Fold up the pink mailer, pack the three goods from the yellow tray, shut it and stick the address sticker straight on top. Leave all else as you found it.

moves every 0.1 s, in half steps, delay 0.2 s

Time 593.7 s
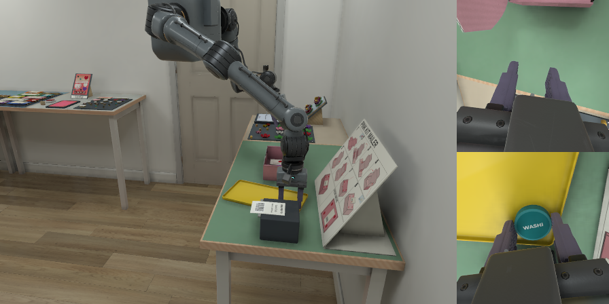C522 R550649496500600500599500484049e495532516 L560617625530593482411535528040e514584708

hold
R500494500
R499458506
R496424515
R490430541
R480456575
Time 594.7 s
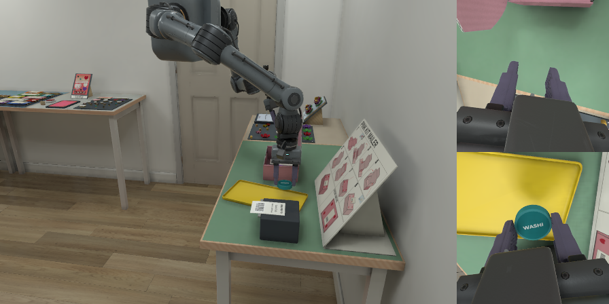C522 R546634511501600499599499484049e487519506 L560617625530593482411535528040e514584708

R494488597
R504494597
R516500599
R520504598501500502500
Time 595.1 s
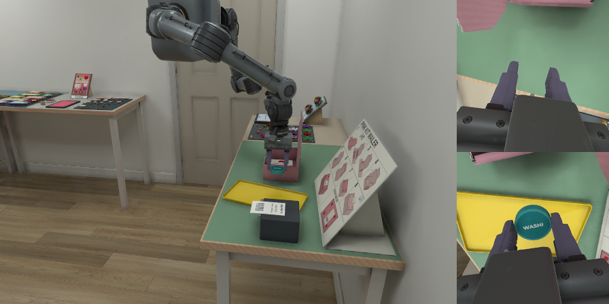C522 R543630532501600499599499484049e488519506 L560617625530593482411535528040e514584708

R522504597
R520502588
R513502554
hold
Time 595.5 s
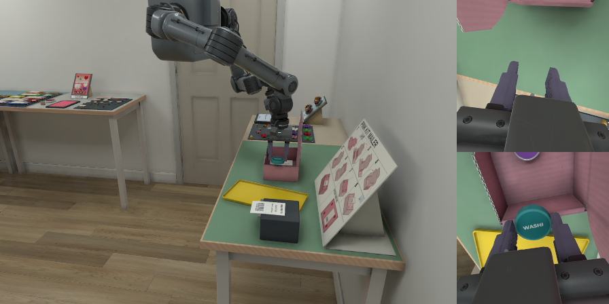C522 R547630554500600500599500484049e497523515 L560617625530593482411535528040e514584708

R499500498
hold
R501506502500500500490
R504534499
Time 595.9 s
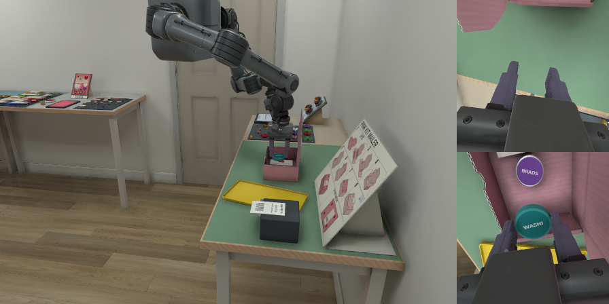C522 R548631560500600500599500484049e501524519 L560617625530593482411535528040e514584708

R506564498e508530521
R504572499
R507562500
R504546499
